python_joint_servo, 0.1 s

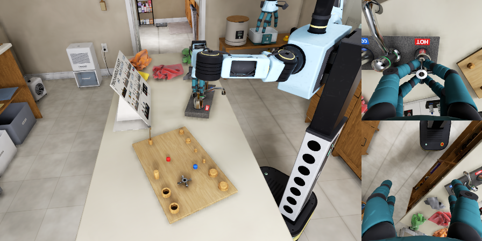R joints -21 133 52 114 -45 92 142, 363 -193 368, 0 0 -100, 0 100 0, 112, tips 19 -66 131, 19 66 131, -19 66 131, -19 -66 131. L joints 105 60 -110 109 95 -80 -10, 455 255 140, 0 0 -100, -53 85 0, 3, tips 19 9 131, 19 -10 131, -19 -10 130, -19 10 130. Torso joints 729. Base. Camera -259 1073 767, 58 -55 -61, -71 -70 -4
right.servo_j([-0.369, 2.319, 0.911, 1.996, -0.781, 1.599, 2.486])
right.gripper.move(0.112)
right.move_thumb(0.019, -0.066, 0.131)
right.move_index(0.019, 0.066, 0.131)
right.move_middle(-0.019, 0.066, 0.131)
right.move_ring(-0.019, -0.066, 0.131)
left.servo_j([1.827, 1.041, -1.923, 1.902, 1.652, -1.402, -0.183])
left.gripper.move(0.003)
left.move_thumb(0.019, 0.009, 0.131)
left.move_index(0.019, -0.010, 0.131)
left.move_middle(-0.019, -0.010, 0.130)
left.move_ring(-0.019, 0.010, 0.130)
torso.move(0.729)
base.move(0.000, 0.000, 0.000)

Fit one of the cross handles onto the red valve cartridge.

left.servo_j([1.821, 1.041, -1.926, 1.903, 1.647, -1.396, -0.182])
left.gripper.move(0.000)
left.move_thumb(0.019, 0.003, 0.128)
left.move_index(0.018, 0.002, 0.126)
left.move_middle(-0.020, 0.002, 0.125)
left.move_ring(-0.020, -0.002, 0.125)
